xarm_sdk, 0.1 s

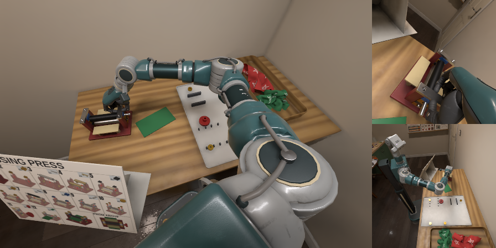R 583 -28 891, 1 0 -100, 45 89 0, 7, tips 17 31 106, 18 62 108, 7 45 63, -10 43 56, -22 42 51. Base. Head -36 58. Camera 110 -44 1382, 43 -31 -85, -59 -81 0
arm.set_servo_cartesian([583.2, -27.7, 891.0, 179.8, 0.5, 153.1])
arm.set_gripper_position(64)
arm.move_thumb(17.3, 31.2, 106.4)
arm.move_index(18.2, 61.9, 108.0)
arm.move_middle(6.6, 45.0, 62.6)
arm.move_ring(-9.9, 43.3, 55.6)
arm.move_little(-21.8, 41.8, 50.5)
base.move(0.0, 0.0, 0.0)
head.move(-36.4, 57.8)

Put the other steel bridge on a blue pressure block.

arm.set_servo_cartesian([583.0, -27.5, 891.4, 179.8, 0.6, 153.2])
arm.set_gripper_position(0)
arm.move_thumb(17.3, 37.1, 103.2)
arm.move_index(19.8, 52.9, 103.1)
arm.move_middle(6.6, 44.5, 63.3)
arm.move_ring(-10.2, 42.7, 55.9)
arm.move_little(-21.4, 41.8, 50.5)
base.move(-0.1, 0.0, 0.0)
